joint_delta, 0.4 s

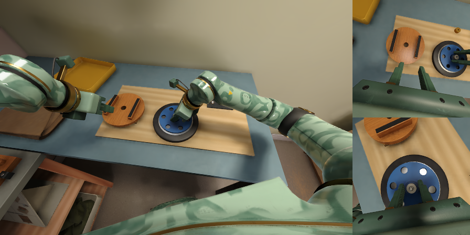R joints 54 37 -57 118 -155 96 -19, 469 -86 60, 26 38 -89, 83 -56 0, 35. L joints 132 46 -126 132 87 -61 -97, 471 153 175, 44 -21 -87, -43 -90 0, 39. Torso joints 276. Camera 162 -17 500, 55 -13 -82, -23 -97 0

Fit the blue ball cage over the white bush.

R496499499496500495499513
